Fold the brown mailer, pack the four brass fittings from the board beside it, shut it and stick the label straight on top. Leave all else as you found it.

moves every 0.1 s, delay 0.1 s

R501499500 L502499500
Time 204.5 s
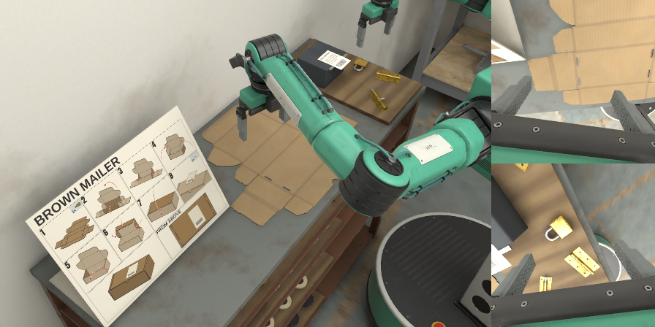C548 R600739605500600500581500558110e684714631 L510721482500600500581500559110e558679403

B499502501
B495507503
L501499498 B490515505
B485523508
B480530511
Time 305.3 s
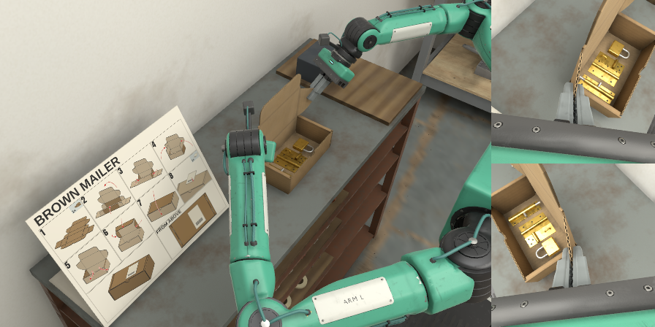C548 R542737530438574474458497591002e663703579 L506737478506574567599504487002e509722352

R503501490501528503500 L511500500502472501500
R502501490501527503500 L511500501503472501500
R502501490501527504500 L511501502504473501500
R501502490501527505500 L511501502505474501500
R500503490501527507500e463499489 L511502503506474502500
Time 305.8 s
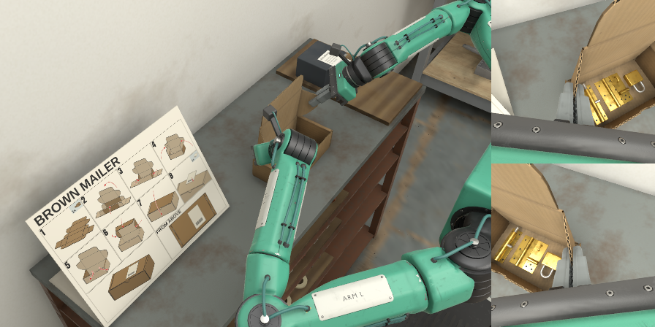C548 R544738525429569510510496599002e656698577 L511737478468569565591505541002e509721355

R500503490501527508500e460500487 L510503504507473503500
R500503490502525509500e458502484 L510503504508474503500
R501504491503521510500e463506485 L510504502509479504500
R502506492505515512500e470509487 L510505500510485507500
R504508493509508514500e479511492 L509508498511492511500
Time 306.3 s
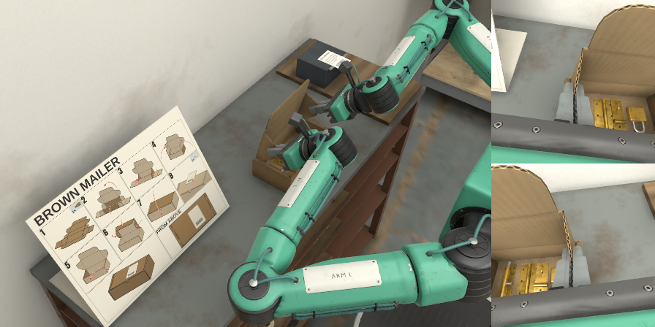C548 R544739520432557545555500583002e636698569 L515739479435557550562501579002e506725373

R506510494511503514500e484513493 L507509497511498513500
R506510495512500514500e488514495 L507510496511501514500
R506510495512500513500e487515494 L507510496510501514518
R504507496508500508500e490510495 L505506498506500508500
L503502499502500503500
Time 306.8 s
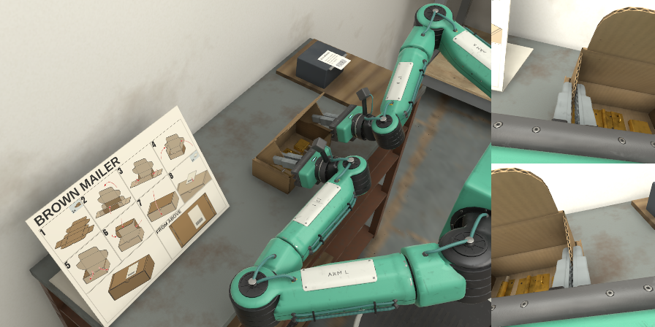C548 R546744518423528558561503579002e628704566 L519743478421527555556498583017e507734374

hold
R501501500500500499500 L501500498498500498500
L502498494490500487500e497485498
L507496488482500476500e496476500
L517494482478500471500e496476504
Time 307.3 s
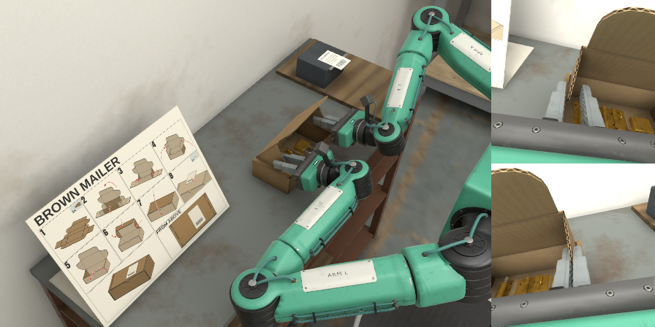C548 R546744517423523559561503579002e627705565 L519744477422533553556498583020e507733374

L523492477477500471520e496478506
L510482471480500475500e498476493
L492472467483502481500e500466473
L484471475484511489500e501466469
L484474489484521496500
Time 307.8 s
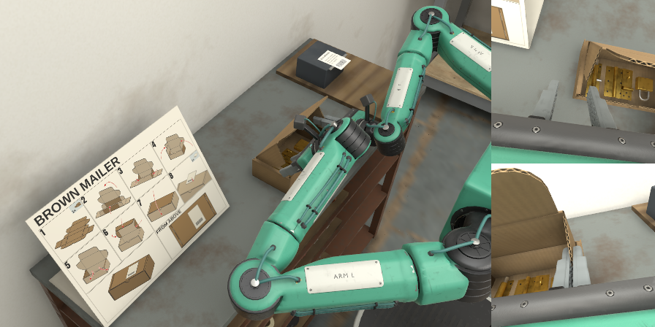C548 R546744517422523559561503579002e627705565 L524736464450580533557502582040e506718370

L487479504483530503500
L489483513483537507500
L491484516482540508500
L491484516482541508500
L491484517483541508500
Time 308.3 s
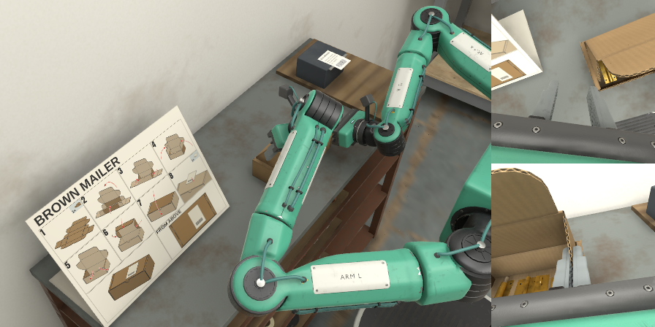C548 R546744517423523559561502579002e627705565 L516724466466590528593527525040e506708370

L492485517483541508500
L494485518483539508500e500485523
L498486521485536508500e503473522
L512491529490525505500e504474529
L527495537495512503500e505484542
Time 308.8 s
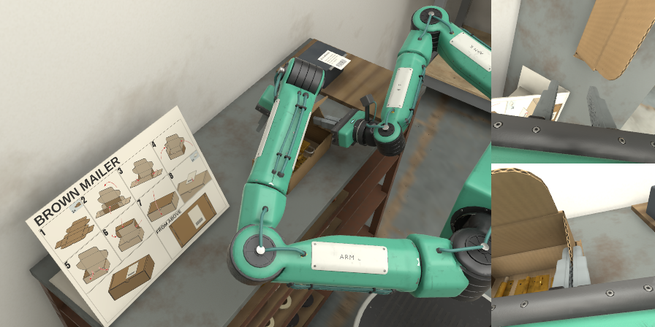C548 R546744517423523559561502579002e627705565 L513718475472594522582535455040e506700380

L536498544498505502500e507490551
L539500545e510492552
L535504531e509496539
L530509513e506495519
L523513498e503491503
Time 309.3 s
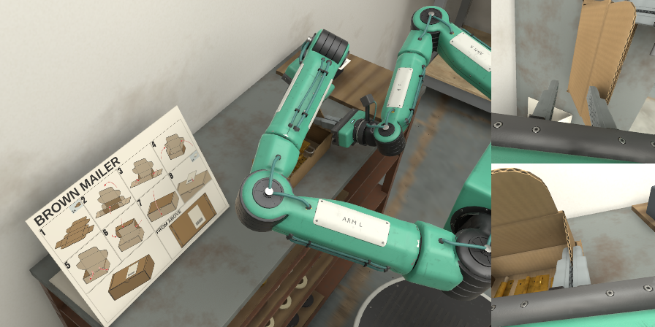C548 R546744517422523558561502580002e627705565 L531718497472594520575534444040e510692405

L519515491e499496494
L512521492
L505526496
L497527502
L492525506
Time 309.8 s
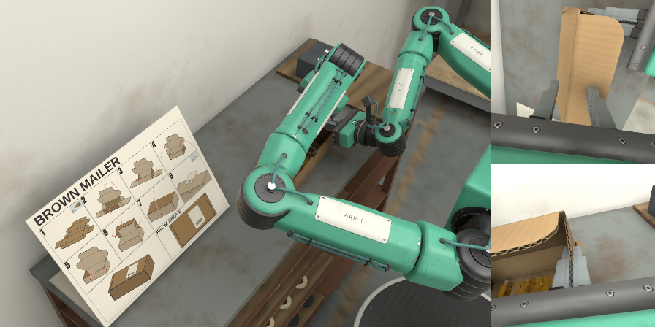C548 R547745517422523558560504580002e627705565 L537727495471594521575535444040e509693404

L496512503
L504498497
R500500501 L506494495
hold
hold
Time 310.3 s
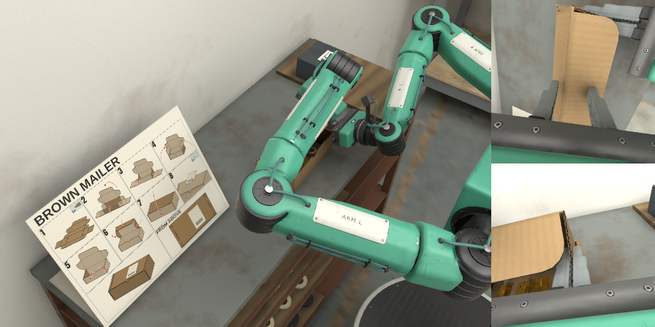C548 R547745517422523558560504580002e627705565 L537730495472594520575535444040e509695404

hold
R500500501501501498518
hold
hold
hold
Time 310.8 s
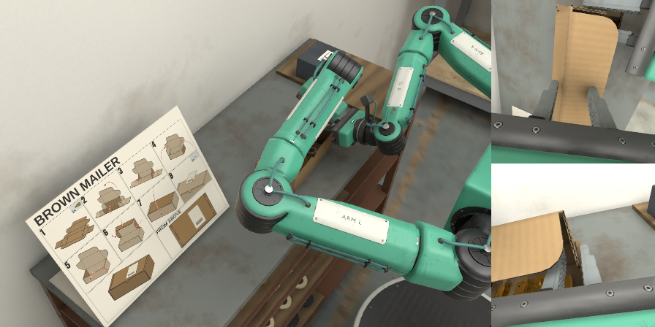C548 R546745517422524558560502580020e627705565 L537731495472594520575535444040e509695404

R503499498496500494500 L499500499
R510497497487499483500
R518495492481498474500e520484508
R525494485478499470500e517481507
R529488489479499472520e519485506
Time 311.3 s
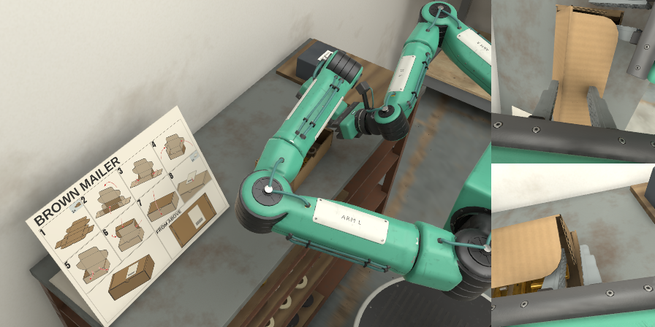C548 R552744515433556549560501580020e634699568 L537730495472594520575535444040e509695404

R530479506483500477500e532487513
R523478522484499482479e541493516
R509486530480497488500
R492499534475496493500
R476512535470495497500
